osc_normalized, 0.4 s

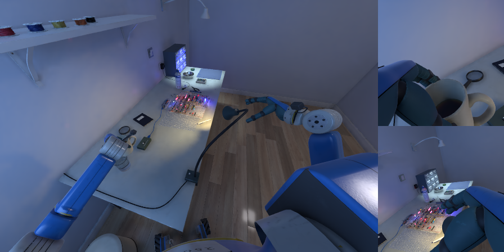R 479 -380 407, 47 69 -54, 86 -49 12, 96, tips 15 -12 123, 21 106 124, 4 106 125. L 622 219 203, 42 -13 -90, -62 -77 -17, 74, tips 15 -1 125, 21 -93 127, 4 -87 125. Base. Camera 132 -22 742, 68 -18 -71, -26 -97 0

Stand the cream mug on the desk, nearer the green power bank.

[0.001, -0.002, -0.001, 0.000, 0.000, 0.000, -1.00, 0.000, 0.000, 0.000, 0.000, 0.000, 0.000, 0.000, 0.000, 0.000, 0.006, -0.393, -0.007, -0.006, -0.004, -0.459, -0.23, 0.000, 0.000, 0.000, 0.000, 0.000, 0.000, 0.000, 0.000, 0.000, 0.000, 0.000, 0.000]
